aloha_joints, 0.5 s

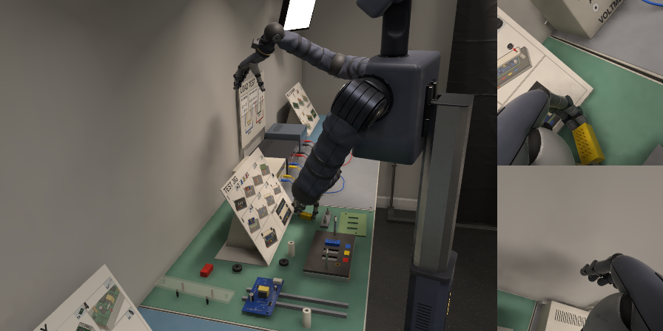R joints 87 34 -61 95 -122 96 -129, 611 -148 511, 0 0 -100, 100 0 0, 96, tips 15 -12 123, 21 106 124, 4 106 125, -13 107 122, -28 104 102. L joints 30 -8 -89 69 -8 -74 87, 381 -166 23, 0 0 -100, -100 9 0, 46, tips 15 -16 124, 23 -76 125, 7 -76 126, -10 -40 66, -21 -39 60. Torso joints 930. Base. Camera -250 1221 822, 50 -78 -36, -85 -53 -5
[0.519, -0.146, -1.551, 1.208, -0.133, -1.297, 1.513, 0.47, 0.015, -0.016, 0.124, 0.023, -0.076, 0.125, 0.007, -0.076, 0.126, -0.010, -0.040, 0.066, -0.021, -0.039, 0.060, 1.514, 0.589, -1.066, 1.663, -2.132, 1.675, -2.247, 1.00, 0.015, -0.012, 0.123, 0.021, 0.106, 0.124, 0.004, 0.106, 0.125, -0.013, 0.107, 0.122, -0.028, 0.104, 0.102, 0.930, 0.000, 0.000, 0.000]

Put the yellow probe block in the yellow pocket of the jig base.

[0.519, -0.146, -1.551, 1.208, -0.133, -1.297, 1.513, 0.29, 0.017, -0.049, 0.115, 0.022, -0.060, 0.122, 0.006, -0.060, 0.120, -0.010, -0.041, 0.062, -0.020, -0.040, 0.056, 1.514, 0.589, -1.066, 1.663, -2.132, 1.675, -2.247, 1.00, 0.015, -0.012, 0.123, 0.021, 0.106, 0.124, 0.004, 0.106, 0.125, -0.013, 0.107, 0.122, -0.028, 0.104, 0.102, 0.930, 0.000, 0.000, 0.000]
